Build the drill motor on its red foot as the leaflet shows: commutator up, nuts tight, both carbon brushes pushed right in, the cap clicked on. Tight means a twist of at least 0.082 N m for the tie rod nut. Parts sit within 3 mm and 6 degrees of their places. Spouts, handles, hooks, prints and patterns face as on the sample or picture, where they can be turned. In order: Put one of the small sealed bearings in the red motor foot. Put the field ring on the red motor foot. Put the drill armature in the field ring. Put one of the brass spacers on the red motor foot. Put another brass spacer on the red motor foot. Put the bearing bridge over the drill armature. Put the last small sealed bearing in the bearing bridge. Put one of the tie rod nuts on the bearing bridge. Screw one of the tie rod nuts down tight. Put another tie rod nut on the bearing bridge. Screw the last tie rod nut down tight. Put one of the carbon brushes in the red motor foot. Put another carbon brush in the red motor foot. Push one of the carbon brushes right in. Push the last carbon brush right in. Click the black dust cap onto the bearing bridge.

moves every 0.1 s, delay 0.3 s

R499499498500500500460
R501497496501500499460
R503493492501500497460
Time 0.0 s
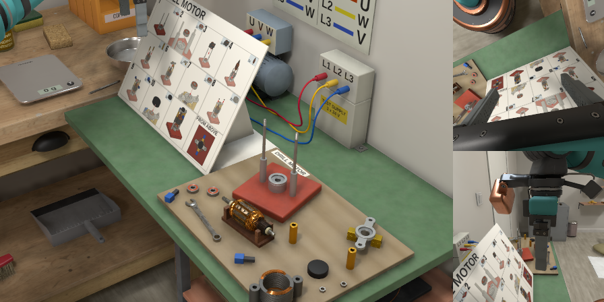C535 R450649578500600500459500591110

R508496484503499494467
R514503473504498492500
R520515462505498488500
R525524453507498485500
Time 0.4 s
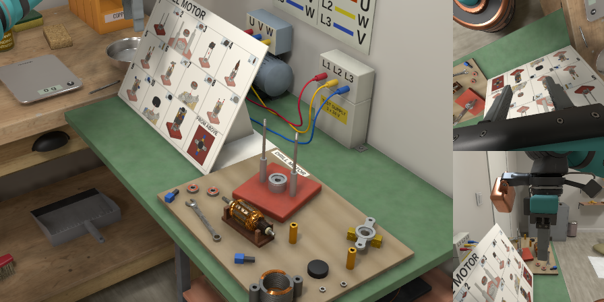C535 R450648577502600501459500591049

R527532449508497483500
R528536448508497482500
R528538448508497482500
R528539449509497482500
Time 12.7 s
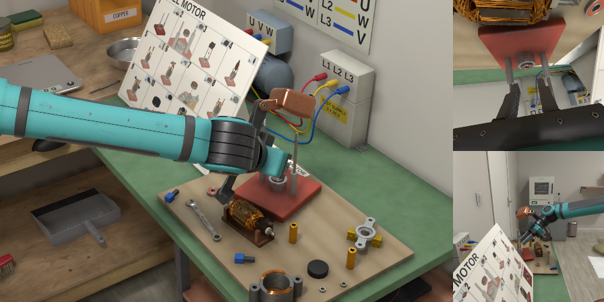C535 R523691511540563567414500551032

R497500433500510500540
R496502432500510500540
R497503432500510500520
R496504432500510500500
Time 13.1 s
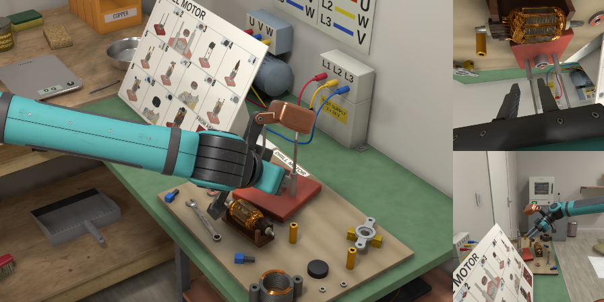C535 R523688494547562564419500559036

R496505433500510499500
R496507436500510499500
R497509443500509499500
R497511452500508500500
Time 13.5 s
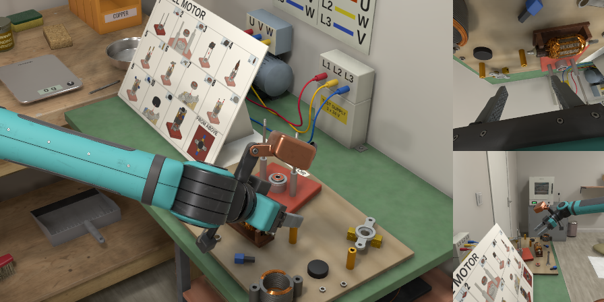C535 R522689471553561559426500568077

R498512466499506500500
R498512478499504500500
R498508489499503500500
hold
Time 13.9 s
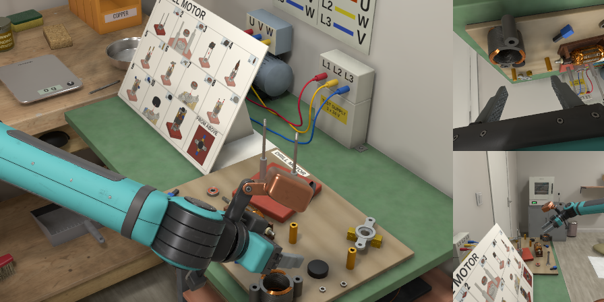C535 R522692452560560553434500575077

R499501499
hold
hold
hold
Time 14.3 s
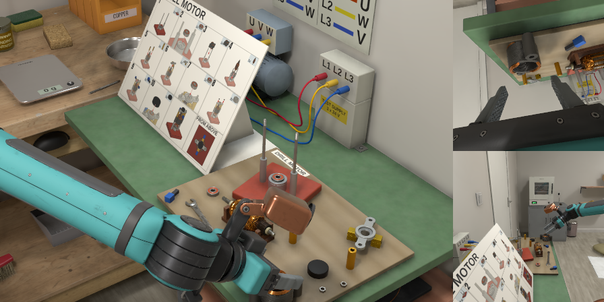C535 R521695446562560550437500578077

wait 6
R499506501
R498513501
R498522501
R498525500
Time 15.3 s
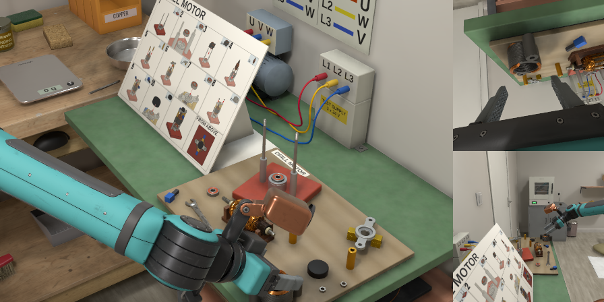C535 R522696446562561550437500578077

R499524500
R499518500
hold
R498503501
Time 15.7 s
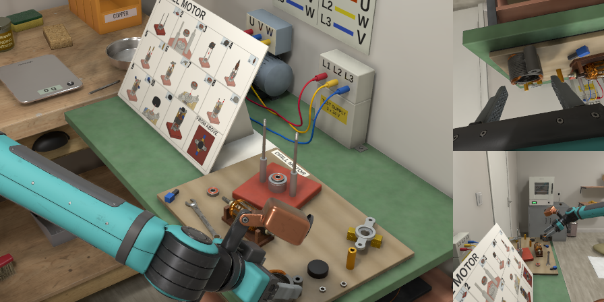C535 R521702446562560550437500578077

hold
R499499500500499500460
R499499500500499500460
R499499500500500500460
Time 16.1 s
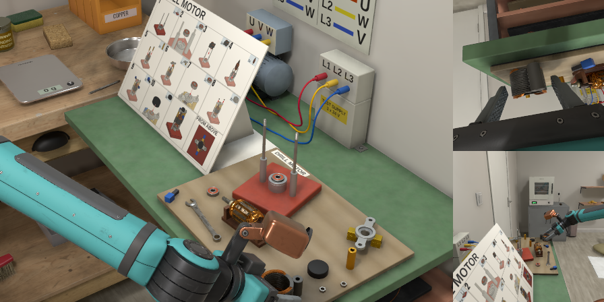C535 R521707446562560550437500578077

R499499500500500500490
R499499500500500500490
R499499500500500500490
hold
hold
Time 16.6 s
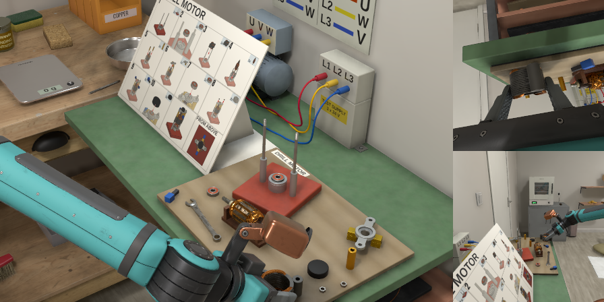C535 R521707446562561550437500577057

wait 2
R499491500500501500500
R499481501500503500500
R500467506500507499500
R501457514500511499500
R502451525500515499500
R503449534500518500500
R503452542500519499500
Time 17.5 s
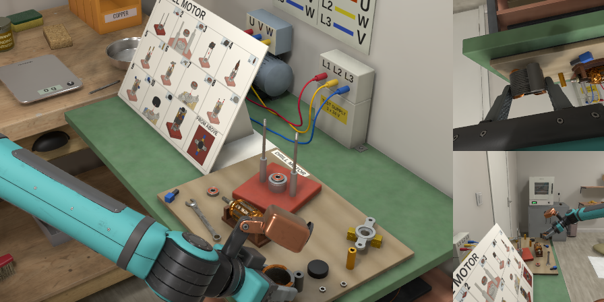C535 R522702446563561548439500579057

R502457546500519499500
R502463545500517499500
R502469543501516499500
R503473541501514499500
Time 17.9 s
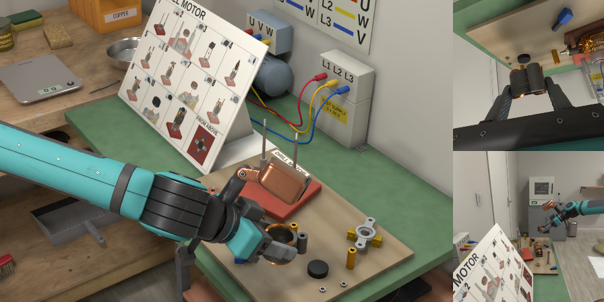C535 R523687456571561535455500589057

R502475539501514499500
R502477538500513499500
R501478539500513499500
R502479542500514500500
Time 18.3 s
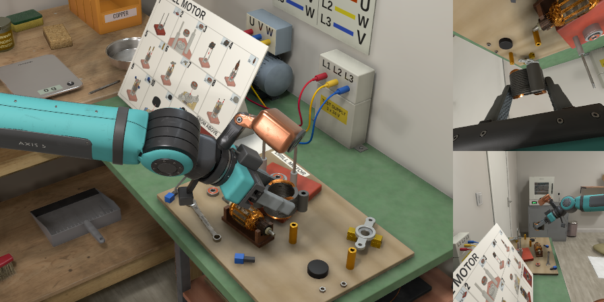C535 R524677471576561521473501596057

R502477545501516500500
R502476550501517499500
R503476553500518499500
R502479554500518499500
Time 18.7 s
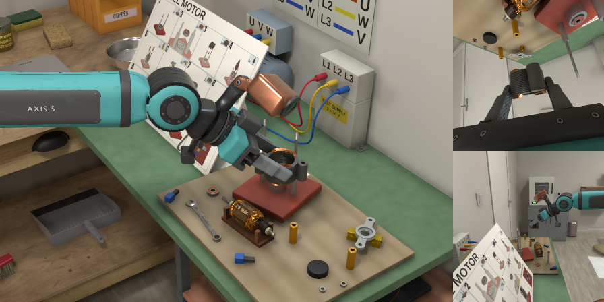C535 R524670484579561509488501599057

R502484551500517499500
R501492543501514499500
R501500533501511499500
R500507520500508500500
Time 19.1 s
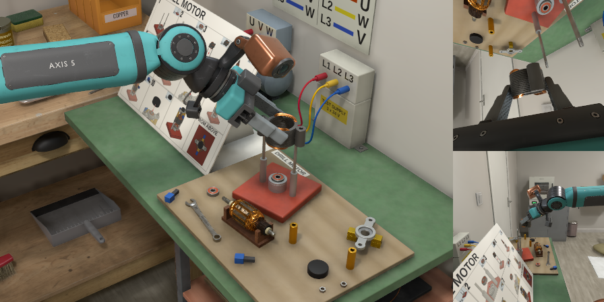C535 R525663501579561492509501600057

R500511510500505500500
R499509503
hold
hold
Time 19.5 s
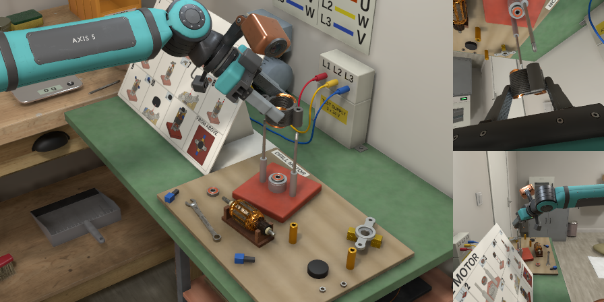C535 R526662514577560481523500597057

hold
hold
hold
hold
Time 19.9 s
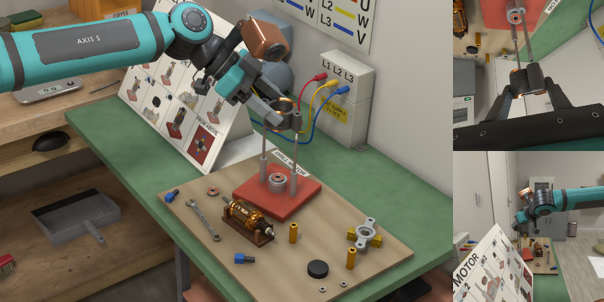C535 R526665515577561480525500597057

hold
R500498499500501499500
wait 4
R499499499
R499501499
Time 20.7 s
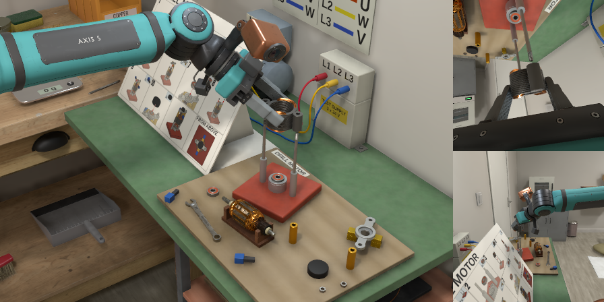C535 R526665515577560479526500597057

R499503499
R499504500
R499504500
R499504500
R498504499
R498504499
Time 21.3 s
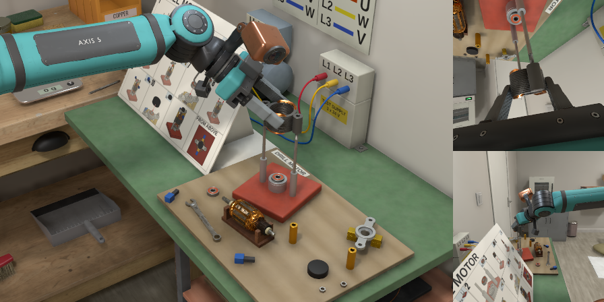C535 R526666515577560479526500596057

R499504499
R499504500
R499504500
R499504500
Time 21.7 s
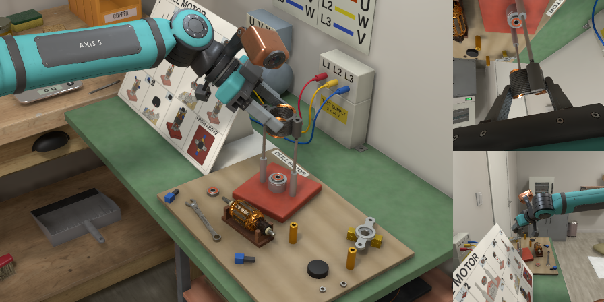C535 R526668515577560479526500597057

R499503499
hold
hold
hold
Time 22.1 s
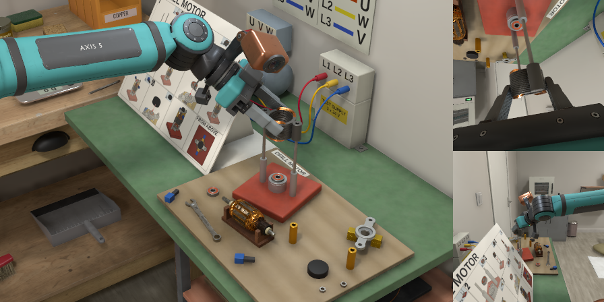C535 R526670515577560479526500597057

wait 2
R499506500
R499515500
R499527500
R499533500
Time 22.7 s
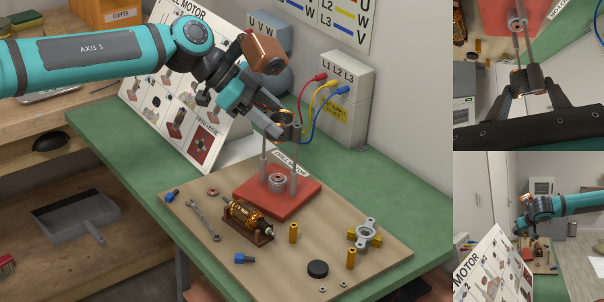C535 R526671515577560479526500597057

R498534499
R498531499
R498525499
R499518499
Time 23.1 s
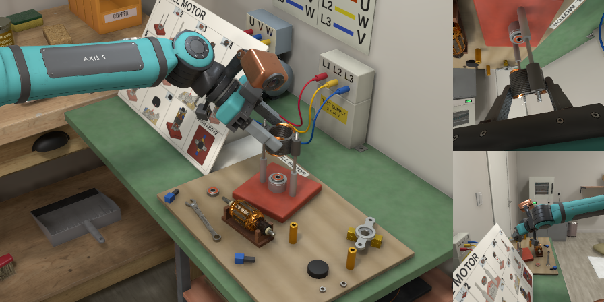C535 R526680515577560479526500597057

R499509500
R499503500
hold
hold
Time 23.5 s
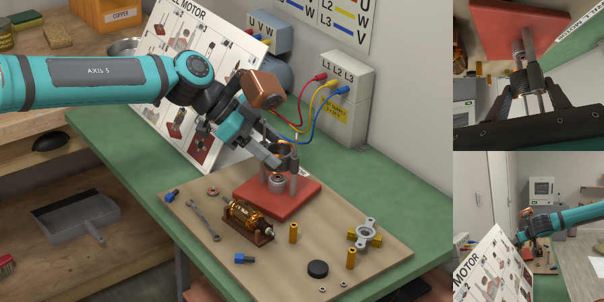C535 R526689515577560479526500597057

R499498500
hold
hold
hold
R499499499500500500510
R499499499500500500506
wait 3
